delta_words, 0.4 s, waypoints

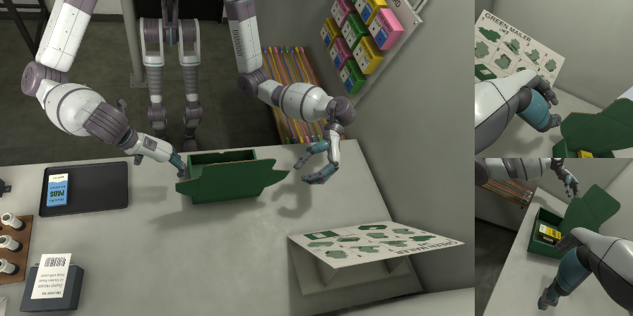R -114 876 459, 1 100 0, 99 -1 -12, 119, tips 21 -13 152, 30 128 154, 5 129 154. L 352 816 445, -78 46 -41, -46 1 89, 24, tips 21 -36 153, 30 -80 154, 6 -80 154. Base. Camera 1005, 14 86 50, 99 -16 0

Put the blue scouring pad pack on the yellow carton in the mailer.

R left 106 down 7 near 16 cw 26 tipleft 1t500500500i500500500m500500500 L right 0t500499500i500500500m500500500 B500500500
